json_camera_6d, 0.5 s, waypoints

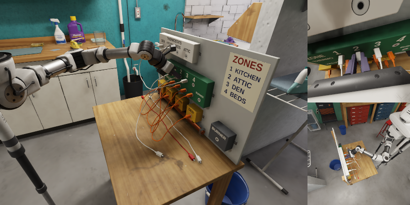R 121 -137 847, 68 39 62, 43 48 -77, 13. Base. Camera 585, 0 -85 -52
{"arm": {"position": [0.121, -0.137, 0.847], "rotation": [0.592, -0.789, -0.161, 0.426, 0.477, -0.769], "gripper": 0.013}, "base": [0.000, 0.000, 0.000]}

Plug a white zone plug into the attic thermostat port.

{"arm": {"position": [0.112, -0.137, 0.842], "rotation": [0.592, -0.789, -0.162, 0.424, 0.477, -0.770], "gripper": 0.028}, "base": [0.000, 0.000, 0.000]}
